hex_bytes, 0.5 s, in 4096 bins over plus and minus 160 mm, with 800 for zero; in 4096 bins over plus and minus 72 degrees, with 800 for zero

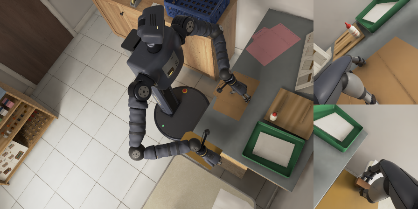R -52 1561 255, 0 100 0, 83 0 -56, 15, tips 15 30 124, 23 60 126, 6 60 125, -10 43 56, -22 42 50. L 134 1642 667, 2 100 -2, -81 3 59, 96, tips 15 12 122, 24 -106 124, 6 -108 125, -10 -41 67, -21 -39 60. Base. Camera 2454, -23 90 37, 97 25 0

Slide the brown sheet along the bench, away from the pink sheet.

800800800800800800FFF800800800800800800800800800800800800800800800C0490D8028018027D40007FB8277EF80080080080781580F800800800800800800800800800
